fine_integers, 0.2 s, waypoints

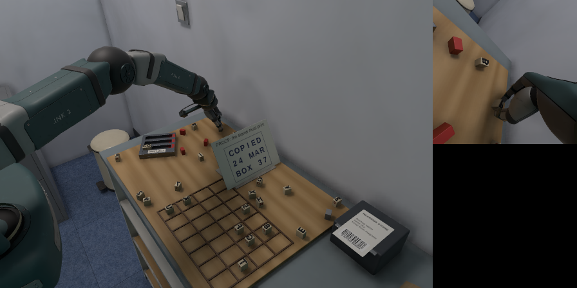R 745 345 36, 29 -28 -92, 53 84 -8, 8, tips 15 30 124, 15 62 125, 7 44 72. Base. Camera 207 -482 655, 43 69 -58, 82 -57 -6
74493,34502,3615,7407,26602,-2701,796,1492,3021,12441,1523,6239,12549,676,4394,7230,0,0,0

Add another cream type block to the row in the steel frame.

74423,34516,4705,7165,26514,-2739,408,1503,3264,12384,1500,5972,12497,670,4384,7207,1,0,-3
